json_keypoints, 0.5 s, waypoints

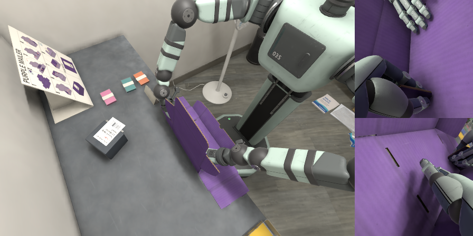R 477 -133 773, 0 -1 -100, -13 99 -1, 25, tips 46 87 62, 23 121 81, 6 128 86, -15 121 81. L 481 79 796, 14 4 -99, -54 84 -4, 0, tips 12 -30 104, 17 -40 105, 3 -42 105, -11 -43 102. Base. Camera 689 197 1510, -27 -43 -86, -85 53 0
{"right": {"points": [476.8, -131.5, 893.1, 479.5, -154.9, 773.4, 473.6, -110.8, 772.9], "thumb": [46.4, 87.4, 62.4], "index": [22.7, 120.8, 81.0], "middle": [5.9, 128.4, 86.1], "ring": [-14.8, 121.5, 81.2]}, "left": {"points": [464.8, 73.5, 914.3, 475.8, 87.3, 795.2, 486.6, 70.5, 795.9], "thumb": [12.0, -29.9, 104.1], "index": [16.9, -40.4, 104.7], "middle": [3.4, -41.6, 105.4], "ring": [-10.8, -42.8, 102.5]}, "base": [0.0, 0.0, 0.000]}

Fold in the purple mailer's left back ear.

{"right": {"points": [488.4, -126.6, 883.3, 490.8, -150.3, 764.8, 485.1, -121.5, 762.5], "thumb": [46.2, 86.9, 62.4], "index": [22.6, 120.7, 81.0], "middle": [2.3, 101.7, 105.8], "ring": [-14.9, 121.2, 81.6]}, "left": {"points": [464.1, 75.7, 906.7, 473.0, 89.9, 787.5, 484.9, 73.8, 788.1], "thumb": [14.0, -43.6, 99.6], "index": [17.4, -36.7, 102.9], "middle": [3.3, -37.4, 103.5], "ring": [-10.2, -39.9, 101.3]}, "base": [-0.1, 0.0, 0.000]}
